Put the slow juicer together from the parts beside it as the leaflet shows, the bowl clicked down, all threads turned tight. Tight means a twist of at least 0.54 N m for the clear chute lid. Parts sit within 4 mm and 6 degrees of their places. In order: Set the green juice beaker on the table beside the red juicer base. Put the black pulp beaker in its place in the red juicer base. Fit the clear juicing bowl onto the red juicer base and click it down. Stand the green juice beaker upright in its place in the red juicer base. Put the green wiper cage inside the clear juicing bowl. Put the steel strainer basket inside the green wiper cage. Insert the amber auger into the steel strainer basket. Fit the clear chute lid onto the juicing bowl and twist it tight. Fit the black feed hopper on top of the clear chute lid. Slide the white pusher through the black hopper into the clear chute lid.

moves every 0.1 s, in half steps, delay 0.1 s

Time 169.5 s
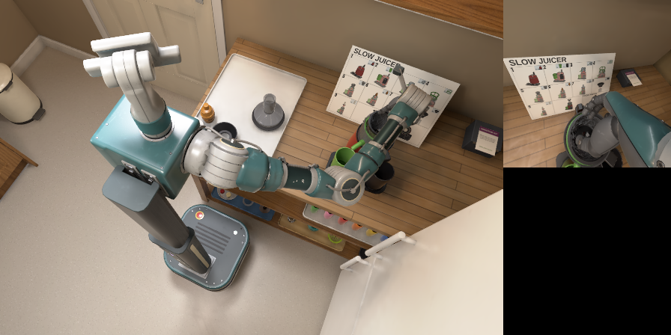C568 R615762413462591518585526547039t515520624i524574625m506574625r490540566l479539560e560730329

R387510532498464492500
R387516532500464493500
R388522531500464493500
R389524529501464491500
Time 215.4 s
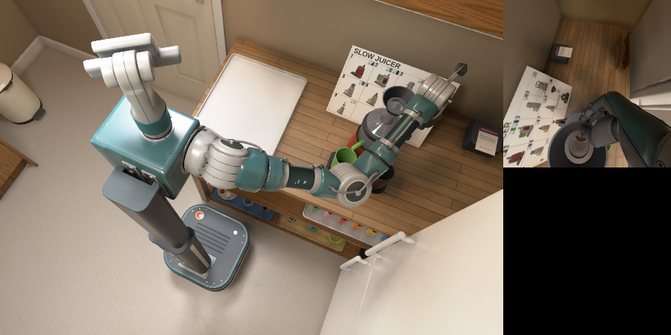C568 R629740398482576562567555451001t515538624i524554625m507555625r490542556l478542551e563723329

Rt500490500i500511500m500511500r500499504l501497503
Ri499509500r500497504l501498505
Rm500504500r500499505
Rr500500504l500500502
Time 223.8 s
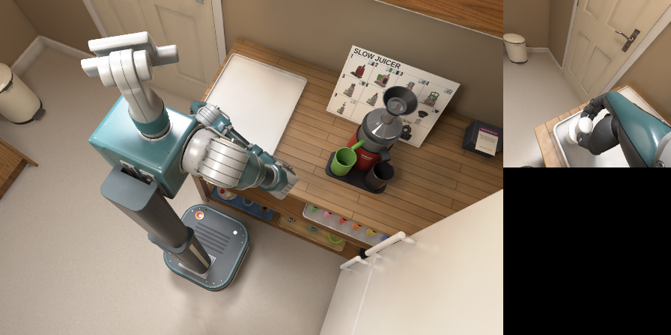C568 R445806426476597496481500598026t515524624i524565625m506566624r490541563l479539557e522768349

Rt501510498
Rt501512498i499493499m500494499r500500497l500500498
R504482500r500500497l500500498
R519454500500502500500t501512497i499493498l500501498
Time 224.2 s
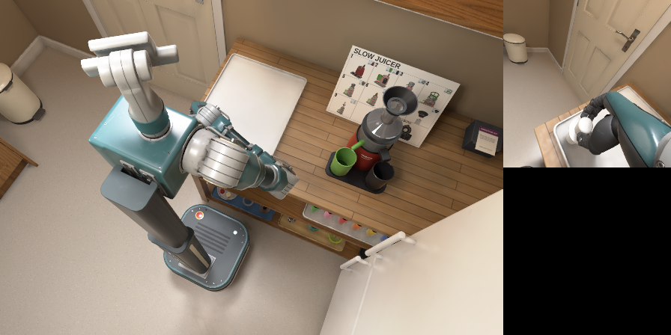C568 R445806426476597495481500598025t515525624i524564625m506565625r490540560l479539554e522768349

R543434504500506500500r500501498l500501498e539476506
R567432502500510500500e553466498
R587436505500514500500t501514497i498493498m499493497r499501499l500501499
R595438504500516500500t501516496i498492498r499501499
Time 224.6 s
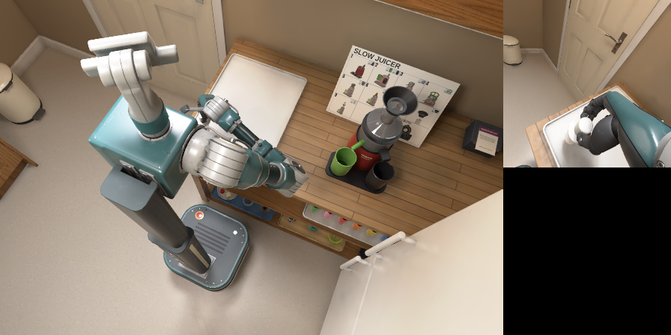C568 R456793427476597497486500599025t515525624i524564625m506565625r491541557l479540552e529764349

R596438502500518500500m500492497l500501499
R596438502498520499500r500501499
R596438502498522499500r500501499
R597438500501524498500
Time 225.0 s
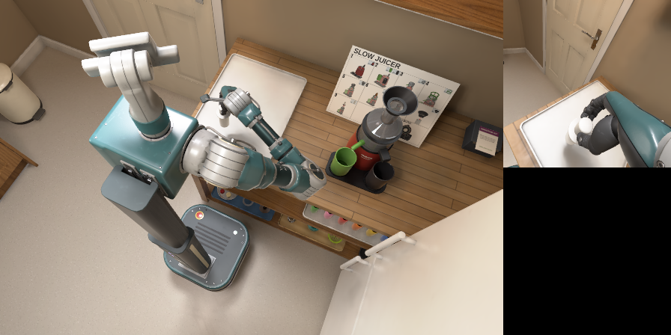C568 R477780428476597500500500600024t515525624i523564625m506565625r490542556l478541551e541755343

R596440497501524498500
R598438496498522499500e549442467
R596438495498522499500e548438466
R596438495500524500500
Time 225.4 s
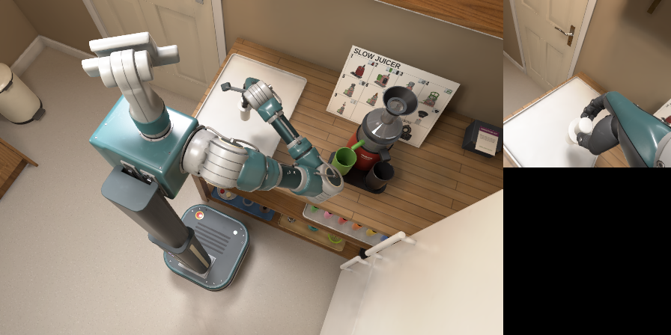C568 R500766427477597505519500598024t515525624i523564625m507565625r490543556l478541551e554742335

R594438494500524500500
R595438492500524500500
R595436492500524500500
R596436490498524499500
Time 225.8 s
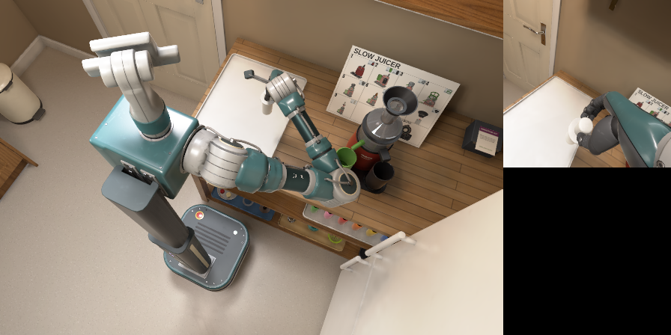C568 R521754426477597509536500593024t515525624i523564625m507565625r490543556l478541551e560730327

R595436489499524497500
R593436488501524498500
R594436486500524500500
R595436485500524500500
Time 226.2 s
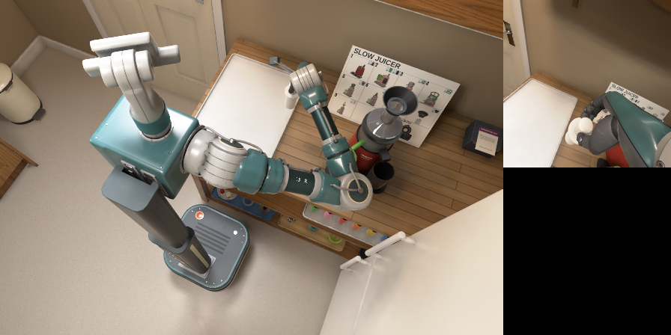C568 R541740423479597512551500586024t515525624i523564625m507565625r490543556l478541551e563720321

R593436484499524497500
R592434482499524497500
R592434482500524500500
R593434481500524500500
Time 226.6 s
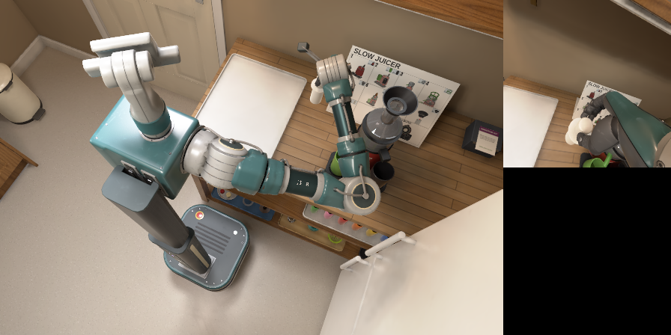C568 R561727420482597516565500576024t515525624i523564625m507565625r490543556l478541551e565713317

R592434478500524500500
R590436477501526498500
R589436476499526497500
R590434474498524499500
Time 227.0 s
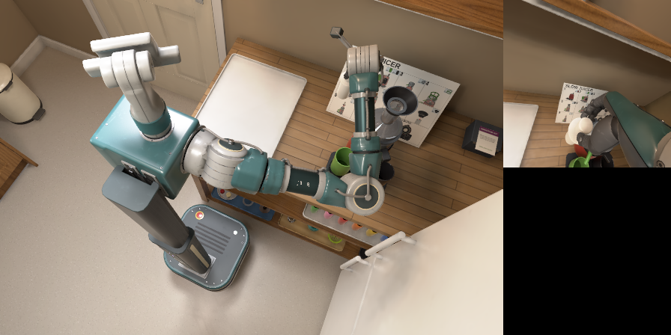C568 R579716416484597519576500565024t515525624i523564625m507565625r490543556l478541551e565709318

R590434474500524500500
R589438471501524498500
R590448470499524497500
R592464466498522499500
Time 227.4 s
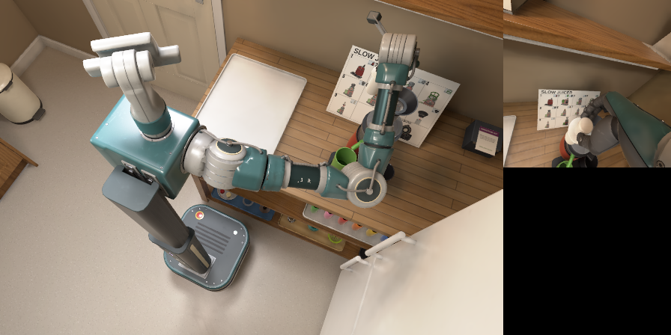C568 R598703411488597521586500551024t515525624i523564625m507565625r490543556l478541551e567706322

R586488469500518500500
R571512474501514498500
R548534481499510497500
R522552488e496508469
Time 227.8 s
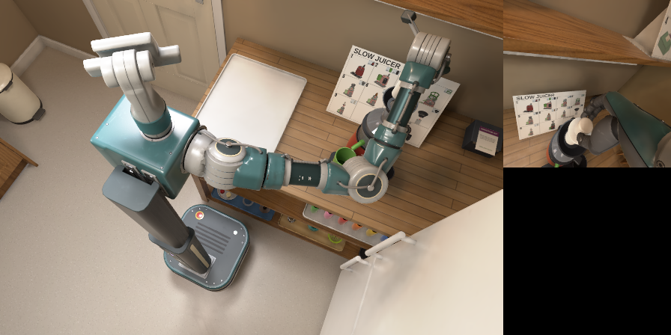C568 R616702405490597522592501540024t515525624i523564625m507565625r490543556l478541551e567705325

R505550496e495504466
R497530498e497502479
R496510500
hold
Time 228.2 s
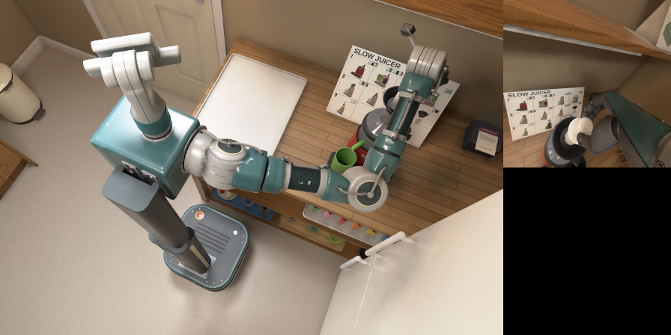C568 R618711404491597522592500539024t515525624i523564625m507565625r490543556l478541551e566705320

hold
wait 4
R499502502
R502508504497500501500
R502514504
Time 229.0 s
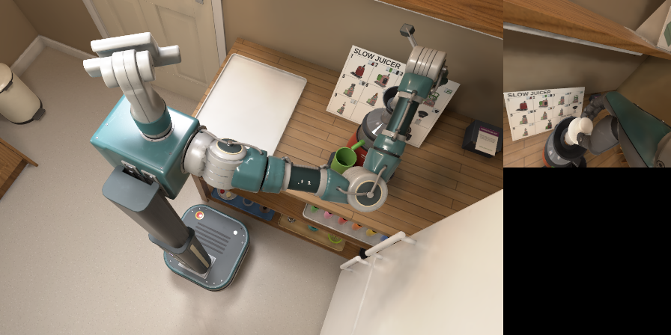C568 R618711404491597522592500539024t515525624i523564625m507565625r490543556l478541551e566706320

R499518502
R496520500
R495520497
hold
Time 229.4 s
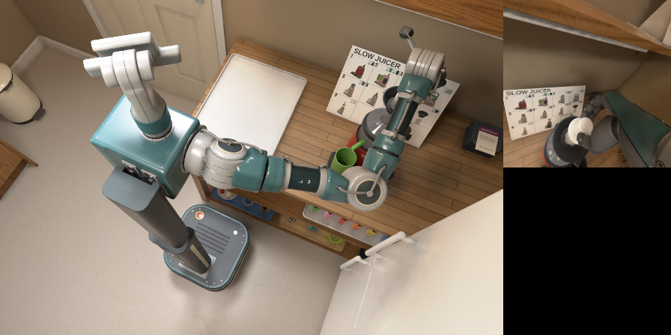C568 R619715405490597520592501539024t515525624i523564625m507565625r490543556l478541551e566707320

R497504498
Rm499491496r500501500
R496498500
hold
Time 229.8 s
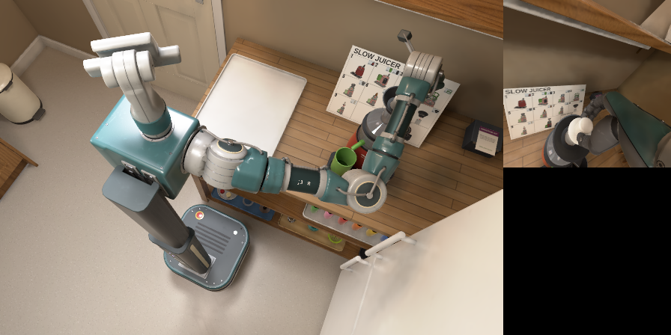C568 R619717405490597521592501539024t515525624i523564625m506565625r490543556l478541551e566707319

hold
R497518498
R497538498
R497548498
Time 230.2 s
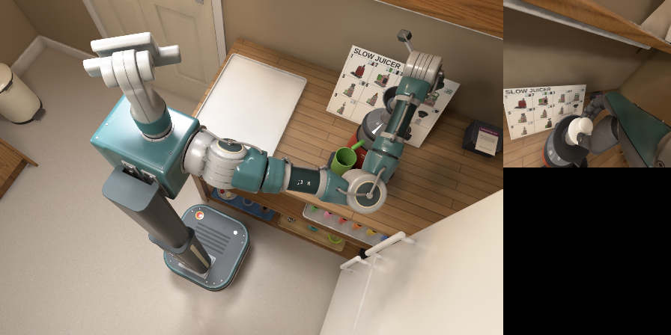C568 R619718405490597521592501539024t515525624i523564625m506564625r490543556l478541551e566707318

R496546500
R496546500
R497542501
R498534499
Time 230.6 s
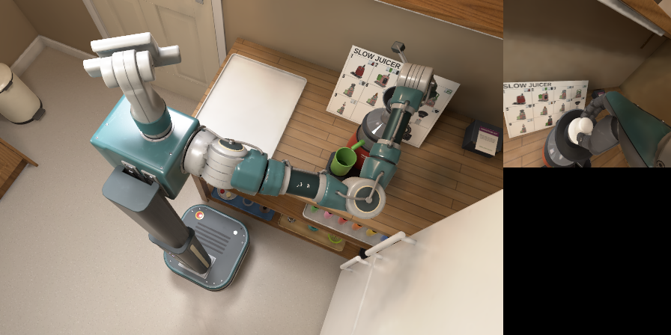C568 R619729405490597521592501539024t515525624i523564625m506564625r490543556l478541551e565708314

R497524498
R497512498
hold
hold
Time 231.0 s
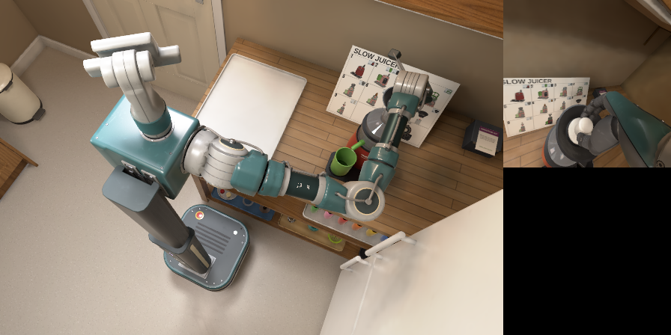C568 R619734405490597521592501539024t515525624i523564625m506564625r490543556l478541551e565709313

R496498500
R496500500t501520495i499490497m500490496
R496508500t502530489i498485494m500485493
R497518498t503533488i498484494m500484493
R497524498t503534487i498483494m499483492
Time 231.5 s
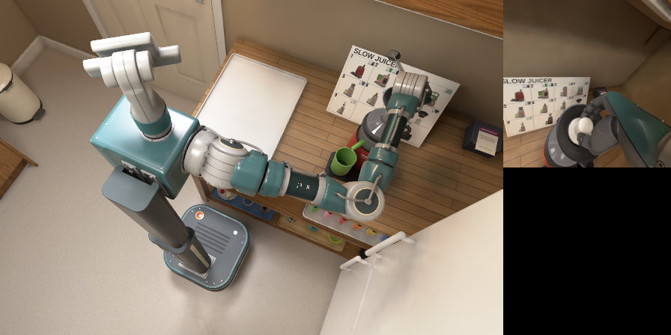C568 R619736405490597521592501539023t514526624i524563625m507564624r490543556l478541551e564709312

R497528498498500499500m499482492
R497530501
Rt504534487i496483494m499484493
R497528501
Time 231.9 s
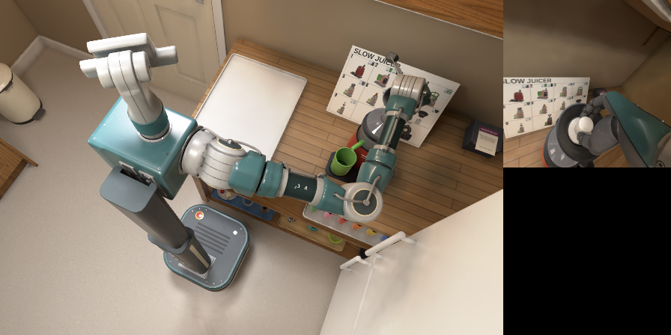C568 R619736405492597522592499539022t515526624i525563625m507564624r490543556l478541551e564709312

hold
R497526501
R497518501
R497508501
R497504501
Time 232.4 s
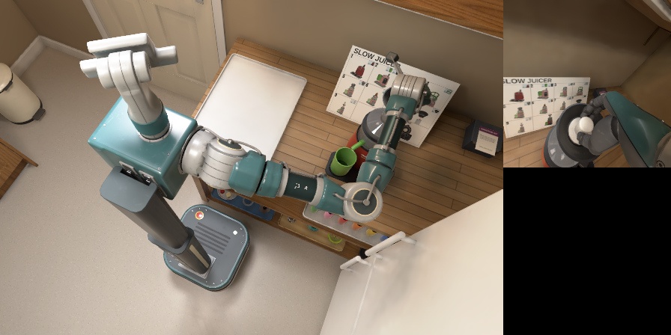C568 R619736405491597521592500539022t515526624i524563625m506564624r490543556l478541551e564710313

R496500500t503526491i497487495m500488495
Rt501509498i499496499m500496499
Rt500499500i500501500m500501500
Rm500501500
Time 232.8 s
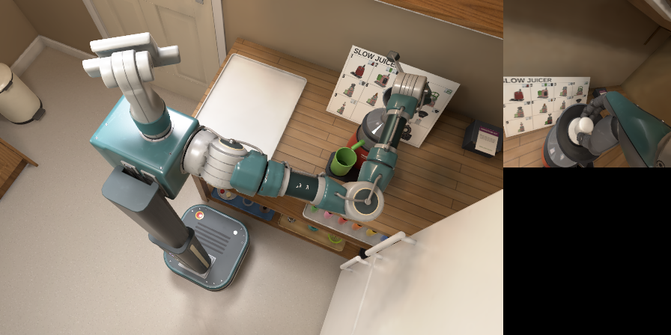C568 R619736405491597520592501539024t515525624i524563625m506565624r490543556l478541551e564710313

Rt500499500i500502500m500502500
Rt500499500i500502500m500502500
Rt500496500i500507500m500505500r500499501l500499501
Rt500497500m500505500r500500503l501497503
